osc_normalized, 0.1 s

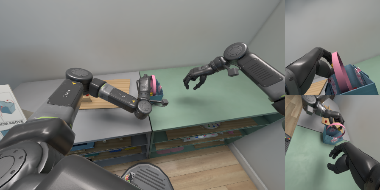R 570 -73 140, 0 0 -100, -2 100 0, 22, tips 15 28 125, 24 65 125, 6 65 125, -10 40 66, -21 39 60. L 541 172 132, 84 13 -52, -46 -33 -82, 14, tips 14 -32 124, 24 -60 126, 6 -61 125, -10 -43 56, -22 -42 51. Base. Head 22 44. Camera 96 30 508, 63 27 -73, 37 -93 -2

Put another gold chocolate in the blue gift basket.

[0.000, 0.000, 0.000, 0.000, 0.000, 0.000, 0.54, 0.000, 0.000, 0.000, 0.000, 0.000, 0.000, 0.000, 0.000, 0.000, 0.000, 0.000, 0.000, 0.000, 0.000, 0.000, 0.027, -0.009, -0.068, 0.072, 0.067, -0.066, 0.99, 0.000, 0.000, 0.000, 0.000, 0.000, 0.000, 0.000, 0.000, 0.000, 0.000, 0.000, 0.000, 0.000, 0.000, 0.000, 0.000, 0.000, 0.000, 0.000, 0.000]
